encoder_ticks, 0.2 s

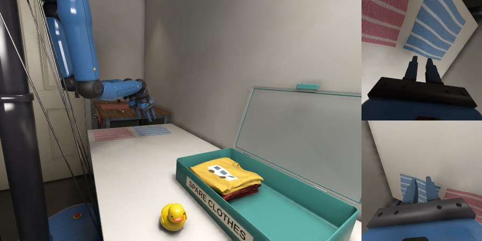R joints -24 1 97 -8 -77 -69, 502 -63 929, 40 2 -92, -92 -6 -40, 24. L joints -26 0 98 -12 -78 -60, 494 65 929, 40 2 -91, 91 6 40, 24. Torso joints 821. Base. Camera -68 -977 1169, 65 73 -22, 75 -66 6
1777,2061,3157,1953,1175,1260,24,1753,2054,3163,1916,1166,1362,24,821,0,0,2048

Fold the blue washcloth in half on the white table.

1782,2058,3160,1957,1177,1255,24,1748,2055,3162,1912,1164,1368,24,821,2,17,2052
